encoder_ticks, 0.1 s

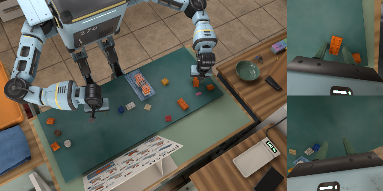R joints 95 42 -78 106 -103 93 -95, 479 -193 898, 0 1 -100, -40 -92 -1, 48. L joints 93 54 -83 82 -100 80 -7, 537 390 830, -1 0 -100, 58 82 0, 49. Torso joints 438. Base. Camera 981 -294 2019, -38 27 -88, 51 86 4
3127,2524,1160,3250,880,3103,971,48,3108,2664,1100,2980,909,2956,1964,49,438,0,0,2048

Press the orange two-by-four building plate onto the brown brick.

3127,2524,1160,3250,880,3103,971,48,3102,2662,1099,2977,906,2948,1964,49,438,0,0,2048
